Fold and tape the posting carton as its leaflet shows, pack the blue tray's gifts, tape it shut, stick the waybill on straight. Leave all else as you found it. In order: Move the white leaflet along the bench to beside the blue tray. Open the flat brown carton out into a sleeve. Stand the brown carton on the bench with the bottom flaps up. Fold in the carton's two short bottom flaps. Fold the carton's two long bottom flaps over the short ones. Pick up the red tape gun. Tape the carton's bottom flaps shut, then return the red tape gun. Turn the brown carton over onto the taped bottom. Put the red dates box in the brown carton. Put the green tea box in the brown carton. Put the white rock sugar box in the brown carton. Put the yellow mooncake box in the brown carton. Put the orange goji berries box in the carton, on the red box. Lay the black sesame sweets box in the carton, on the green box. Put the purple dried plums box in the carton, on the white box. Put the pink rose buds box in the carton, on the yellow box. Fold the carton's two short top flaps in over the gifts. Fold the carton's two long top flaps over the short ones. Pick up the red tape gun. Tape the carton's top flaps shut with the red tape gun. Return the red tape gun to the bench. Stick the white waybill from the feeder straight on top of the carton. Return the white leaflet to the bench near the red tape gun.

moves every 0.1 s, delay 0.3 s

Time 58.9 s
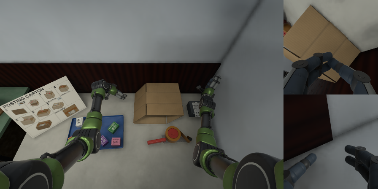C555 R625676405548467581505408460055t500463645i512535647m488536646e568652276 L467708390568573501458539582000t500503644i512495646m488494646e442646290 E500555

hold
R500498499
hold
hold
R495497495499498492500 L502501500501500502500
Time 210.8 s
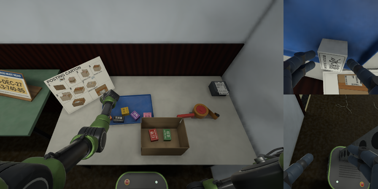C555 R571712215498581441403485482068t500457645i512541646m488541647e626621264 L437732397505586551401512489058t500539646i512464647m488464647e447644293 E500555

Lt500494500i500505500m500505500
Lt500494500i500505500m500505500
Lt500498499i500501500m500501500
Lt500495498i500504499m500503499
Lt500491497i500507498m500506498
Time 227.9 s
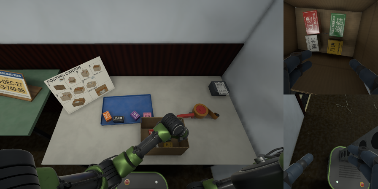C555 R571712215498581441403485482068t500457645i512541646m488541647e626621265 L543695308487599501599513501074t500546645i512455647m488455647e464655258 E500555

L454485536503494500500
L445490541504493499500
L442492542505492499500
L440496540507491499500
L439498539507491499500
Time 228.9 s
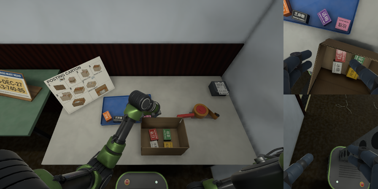C555 R571712215498581442403485482068t500457645i512541646m488541647e626621265 L503680338489599510597509522074t500546645i512455647m488455647e452656259 E500555

L439527526506490503500
L440532523505490504500
L441535520505490504500
L441539517504491505500
L441540514504491505500
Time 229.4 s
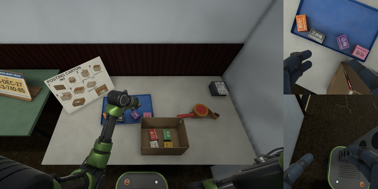C555 R571712215498581442403485482068t500457645i512541646m488541647e626621265 L475689352485597517592507539074t500546645i512455647m488455647e447657255 E500555

L441541512503492505500
L442539510504493505500
L448533508504494505500
L457524506504496504500
L473514504
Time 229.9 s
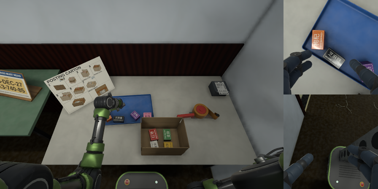C555 R571712215498581442403485482068t500457645i512541646m488541647e626621265 L449707360476595519585511551074t500546645i512455647m488455647e444657254 E500555

L487506502501499502500
L497501500
hold
hold
L501514498t500495500i500505500m500505500
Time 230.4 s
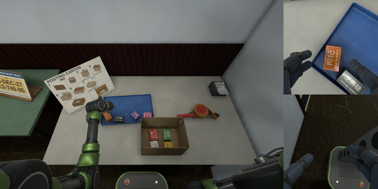C555 R571712215499581441403485482068t500457645i512541646m488541647e627621265 L435715363471593521582513556074t500546645i512455647m488455647e444657255 E500555

L502528496
L502535496t500495500
L502533496t500495500i500505500m500505500
L501529498t500495500i500505500m500505500
L500525498t500495500i500505500m500505500
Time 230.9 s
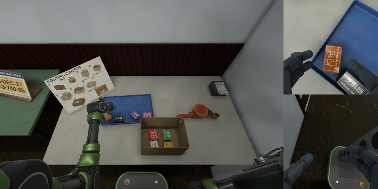C555 R571712215498581441403485482068t500457645i512541646m488541647e626621265 L435719362470593521582513556067t500543645i512458647m488459647e444657255 E500555

L500516499t500495500i500505500m500505500
Lt500495500i500505500m500505500
Lt500495500i500505500m500505500
Lt500495500i500506500m500505500
Lt500495500i500506500m500506500
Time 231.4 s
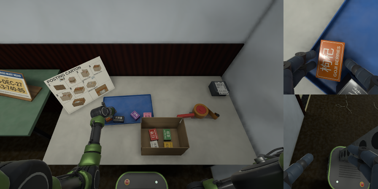C555 R571712215498581441403485482068t500457645i512541646m488541647e626621265 L436732361470593521582513556052t500535646i512465647m488466647e444657256 E500555

Lt500498500i500506500m500506500
Lt500497499i500502499m500502499
Lt500493498i500504498m500504498
Lt500489497i500507498m500507498
L499497500
L499485500
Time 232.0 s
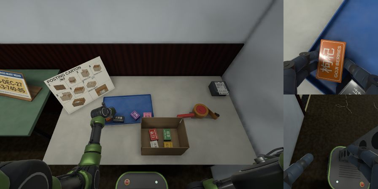C555 R571712215498581441403485482068t500457645i512541646m488541647e626621265 L436732361470593521582513556044t500531646i512471647m488471647e444657256 E500555

L500471499
L502462498500501500500
L506461498
L513464497498503499500
L521468495497505499500
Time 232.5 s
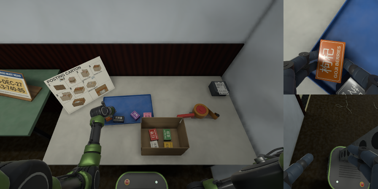C555 R571712215499581441403485482068t500457645i512541646m488541647e627621265 L436726361471593521582513556042t500530645i512470646m488471646e444657254 E500555

L533466489496507499500
L544463483496509500500
L550460477497510500500
L552459473498511500500
L551459470499511500500
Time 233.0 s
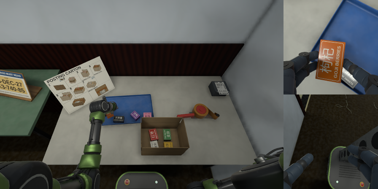C555 R571712215499581441403485482068t500457645i512541646m488541647e627621265 L443712360473594520585514551042t500530645i512470646m488471646e444657253 E500555

L550459469500511500500
L550460469501511500500
L551461469501511500500
L553464470502511500500
L556467471503511499500
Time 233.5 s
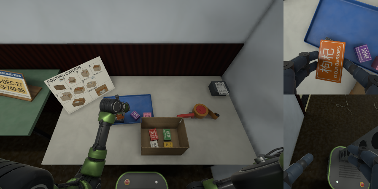C555 R571712215498581441403485482068t500457645i512541646m488541647e626621265 L469692347475594523593516534042t500530645i512471646m488471646e445658246 E500555

L560475472504511499500
L563483474503511498500
L565494476502510498500
L563504478502509498500
L552515481501508498500
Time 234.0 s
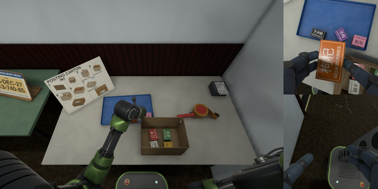C555 R571712215499581441403485482068t500457645i512541646m488541647e626621265 L494678334480593531597515519042t500530645i512470646m488471646e446658247 E500555

L539524485501506499500
L524536490500504499500
L514546494
L506554497
L502557498
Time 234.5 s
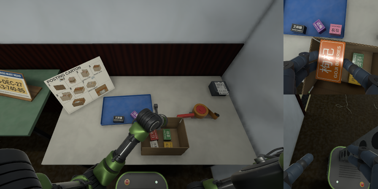C555 R571712215498581441403485482068t500457645i512541646m488541647e626621265 L518683326485592536599514507042t500530645i512471646m488471646e449658249 E500555

L500554499
L499549499
L498542499
L498536499
L499529499
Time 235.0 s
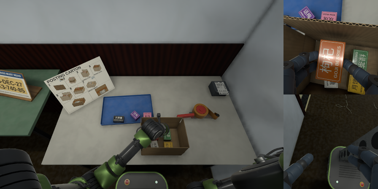C555 R571712215498581441403485482068t500457645i512541646m488541647e626621265 L521704325485592535599513506042t500530645i512470646m488471646e448658247 E500555

L499522499
L499513499
hold
hold
hold
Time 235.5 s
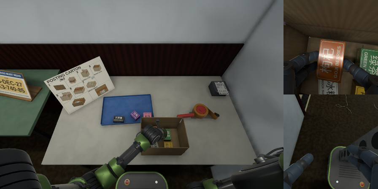C555 R571712215498581441403485482068t500457645i512541646m488541647e626621265 L521721326486592535599513506042t500529645i512470646m488471646e447658247 E500555

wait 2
L500500499t500495499i500504499m500504499
Lt500501500i500501500m500501500
Lt500502500i500498500m500498500
Lt500502500i500497500m500497500
L499498499t500503500i500496500m500496500
L499495499t500507500i500492500m500492500
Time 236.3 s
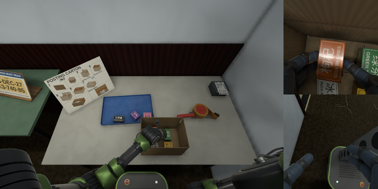C555 R571712215498581441403485482068t500457645i512541646m488541647e626621265 L521722325486592535599513506044t500531645i512470647m488470646e447658247 E500555

L499485499t500512500i500488500m500488500
L499472499
L499462499i500494500
L498457499t500503500
L498451499
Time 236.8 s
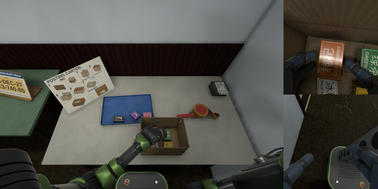C555 R571712215498581441403485482068t500457645i512541646m488541647e626621265 L521719325486592535599513506064t500540645i512460647m488460647e447658247 E500555

L498446500
L498443503501500499500
L497445507502500498500
L494453516504499496500
L491462526507499493500
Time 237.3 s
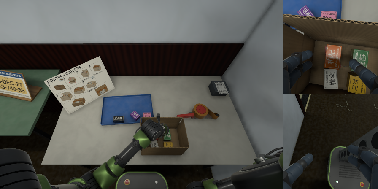C555 R571712215498581441403485482068t500457645i512541646m488541647e626621265 L520698326487592536599512506072t500545645i512456647m488456646e448658247 E500555

L484471541512499489500
L477478554517498484500
L470488560521496479500
L466498558524494475500
L463513546524489474500
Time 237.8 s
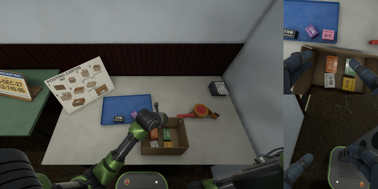C555 R571712215498581441403485482068t500457645i512541646m488541647e626621265 L517680337496589545600501507072t500545645i512456647m488456646e448658248 E500555

L461525533521483475500
L456535519517477479500
L453539511513473483500
L457535504508475489500
L468525500504481495500
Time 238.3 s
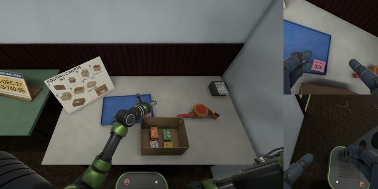C555 R571712215498581441403485482068t500457645i512541646m488541647e626621265 L505681359516569570593465514072t500545645i512456647m488456646e442658240 E500555

L478515498502487498500
L484511499501490499500
L484510499500491499500
L485509500501492499500
L484508499501491499500
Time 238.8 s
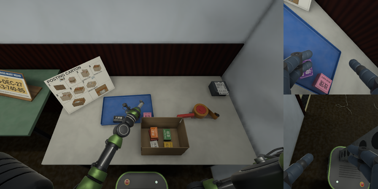C555 R571712215498581442403485482068t500457645i512541646m488541647e626621265 L488694362502558581577448536072t500545645i512456647m488456646e439657232 E500555

L484509499501491499500
L482510499500490500500
L476511500499486500500
L469514499497481501500
L463517498495477502500
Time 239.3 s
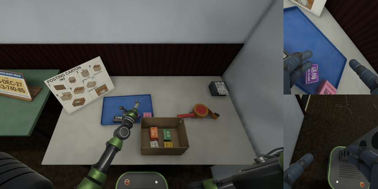C555 R571712215498581441403485482068t500457645i512541646m488541647e626621265 L481698362491558581570446546072t500545645i512456647m488456646e439657232 E500555

L459517498492472502500
L457517498489468502500
L461516497483467501500
L469515496478468500500
L482514495473472497500
